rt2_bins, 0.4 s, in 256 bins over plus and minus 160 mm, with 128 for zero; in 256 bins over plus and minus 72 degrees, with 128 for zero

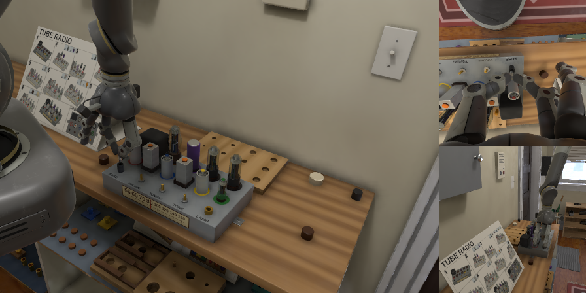R 372 262 120, -1 5 -100, -25 97 5, 1, tips 0 -15 175, 30 94 177, 0 10 178, -30 95 176. Base. Camera 53 -463 610, 57 63 -52, 77 -63 7

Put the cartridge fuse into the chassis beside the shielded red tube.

0 128 129 122 128 128 128 255 128 128 128 128 128 128 128 128 128 128 128 128 128 128 128
